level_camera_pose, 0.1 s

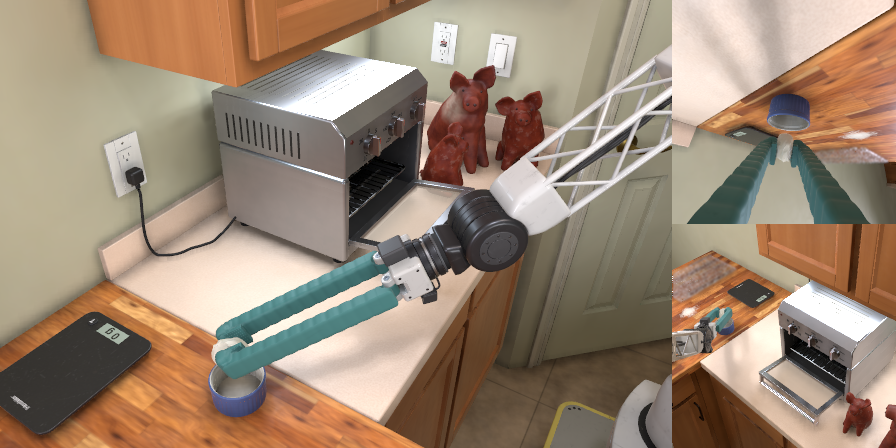R -153 619 586, -89 43 -14, 16 1 -99, 25. Camera 1641, 0 56 83, 100 0 0
R462655397411543486516501401025

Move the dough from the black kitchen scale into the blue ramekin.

R461659396411543486516500401025
